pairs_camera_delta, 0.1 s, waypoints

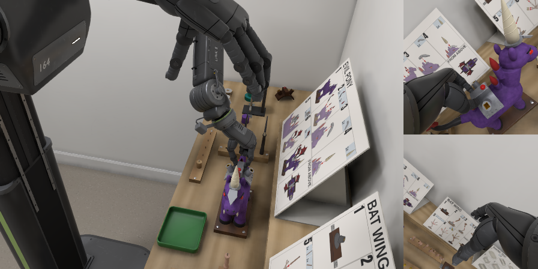R 14 -64 395, -2 79 62, 97 16 -17, 81, tips 13 -10 103, 18 89 104, 3 90 105, -11 90 102, -24 88 86. L 104 75 922, 1 83 56, -95 -17 27, 5, tips 14 -27 104, 13 -51 105, 5 -38 52, -8 -36 47, -18 -35 43. Base. Camera 796, 2 -79 -62

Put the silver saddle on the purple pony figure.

R: position x=+0 y=+0 z=+0 | L: position x=+0 y=+11 z=+8 rotation rx=-0.2 ry=-1.5 rz=-0.9 grip=-5 thumb thumb_x=+1 thumb_y=-16 thumb_z=-6 index index_x=+2 index_y=+17 index_z=-7 middle middle_x=+0 middle_y=+0 middle_z=+0 ring ring_x=+0 ring_y=+1 ring_z=+0 little little_x=+1 little_y=+1 little_z=+1 | base forward=+1 left=-1 turn_left=+0.0
